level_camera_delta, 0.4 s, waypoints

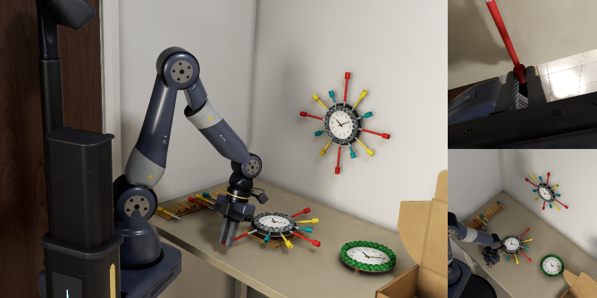R 35 759 1468, -22 95 -22, 70 -1 -72, 14. Camera 1607, 1 31 95, 100 -4 0

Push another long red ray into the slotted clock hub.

R506506506500500500496
